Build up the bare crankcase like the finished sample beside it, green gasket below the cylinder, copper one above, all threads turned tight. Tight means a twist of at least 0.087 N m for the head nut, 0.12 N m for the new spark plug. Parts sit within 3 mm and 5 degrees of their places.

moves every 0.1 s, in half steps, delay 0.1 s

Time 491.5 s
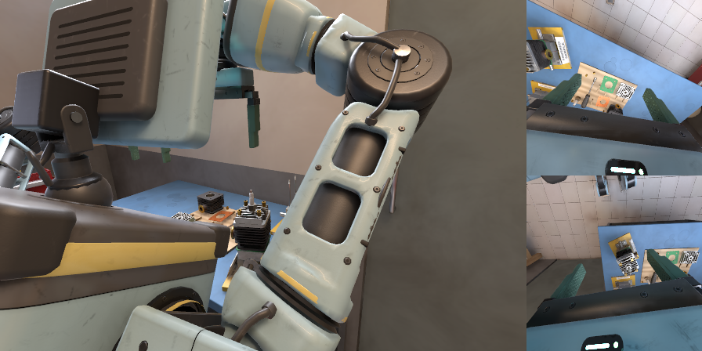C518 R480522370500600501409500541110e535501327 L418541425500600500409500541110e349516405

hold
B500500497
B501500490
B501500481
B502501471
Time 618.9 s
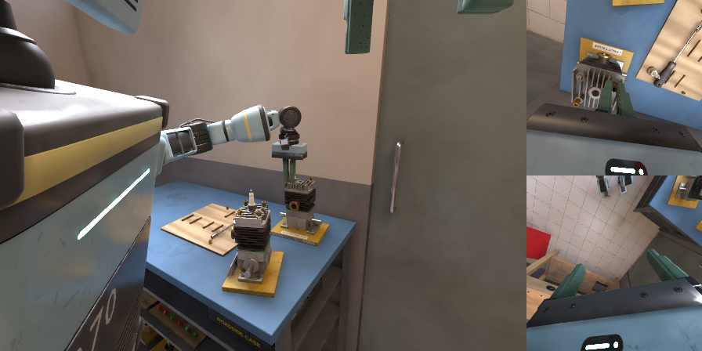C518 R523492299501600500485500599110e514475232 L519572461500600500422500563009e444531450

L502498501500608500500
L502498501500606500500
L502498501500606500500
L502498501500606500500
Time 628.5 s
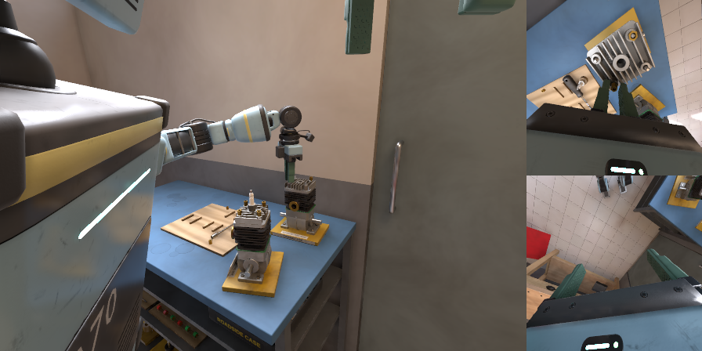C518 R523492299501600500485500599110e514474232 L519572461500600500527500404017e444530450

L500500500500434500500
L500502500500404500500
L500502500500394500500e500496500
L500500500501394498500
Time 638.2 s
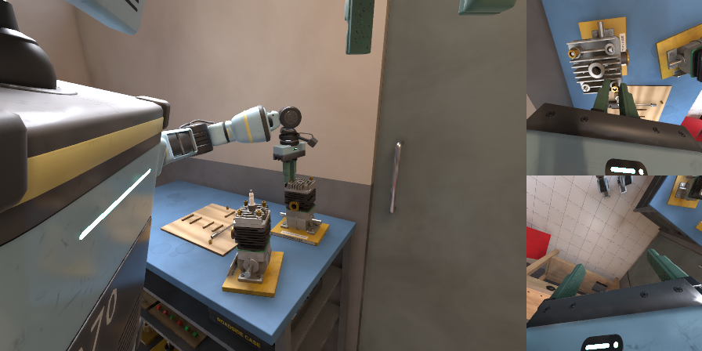C518 R523492299501600500485500599110e514475232 L519572461500600500432500427017e444532450

hold
L500500500500500500483
hold
hold
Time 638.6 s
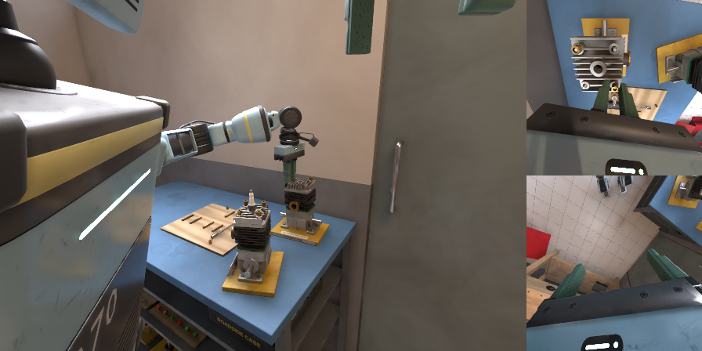C518 R523492299501600500485500599110e514475232 L519572461500600500433500426010e444532450

hold
L501502503500524500500
L501502503500568500500
L501502503500600500500e500494500
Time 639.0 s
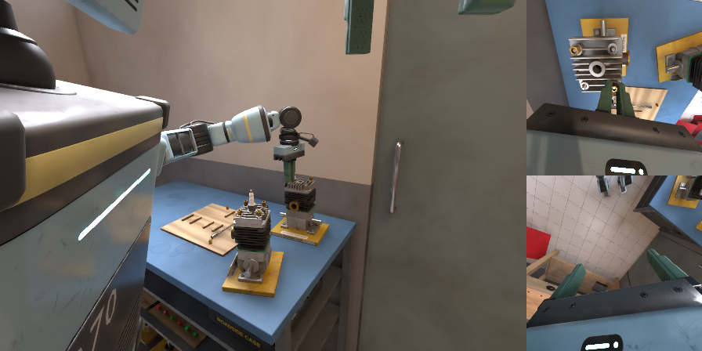C518 R523492299501600500485500599110e514475232 L519572461500600500423500436009e444532450

L502502501500608500500
L501502503500610500500
L501500503499610502500
L501500503499610502500
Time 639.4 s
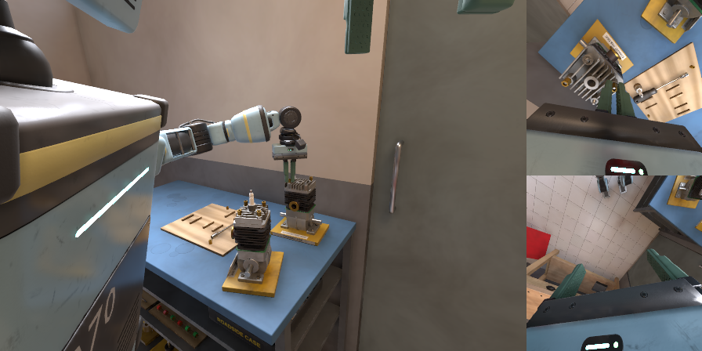C518 R523492299500600500485500599110e514474232 L519572461500600500401500511009e444531450

L502500501500610500500
L502500501500610500500
L502500501500610500500
L503500502500610500500e502494501
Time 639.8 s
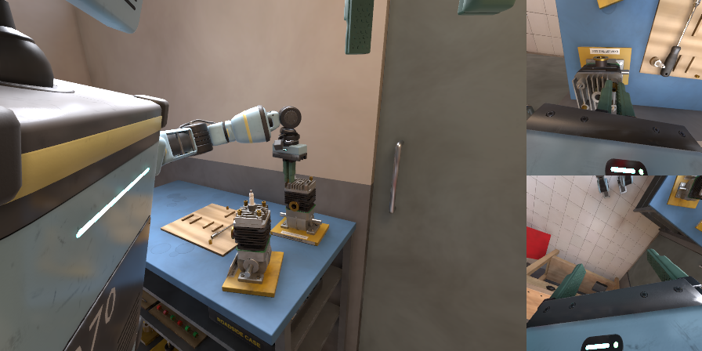C518 R523492299501600500485500599110e514474232 L519572461500600500440500580009e444531450

L503500502500612500500
L502500501498610499500
L502500501498610499500
L502500501500610500500
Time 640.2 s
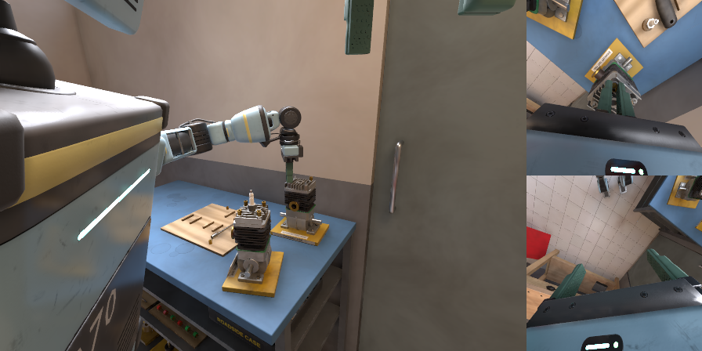C518 R523492299501600500485500599110e514474232 L519573461500600500518500598009e443531450

L503500499500610500500
L503500499500594500500
L503500499500566500500
L503500499500546500500
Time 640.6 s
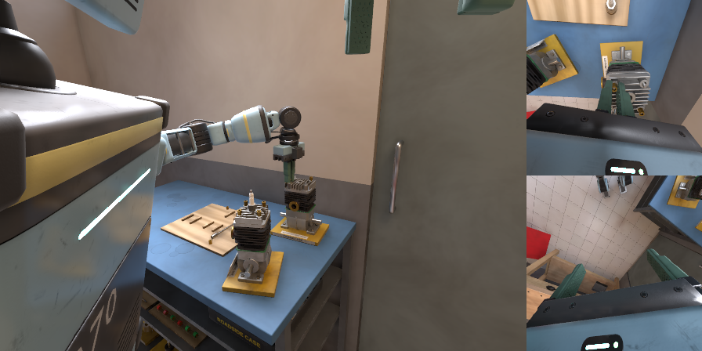C518 R523492299501600500485500599110e514475232 L519573461500600500576500565009e444531450

L503500499500540500500
L503500499500532500500
L503500499500520500500e500492500
L503500499500510500500
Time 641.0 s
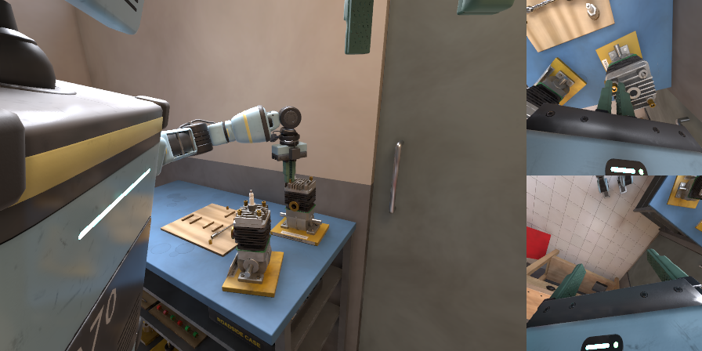C518 R523492299501600500485500599110e514474232 L519573461500600500593500538009e444530450

L503500499500506500500
L503500499500504500500
L503500499500504500500
L503500499498506499500
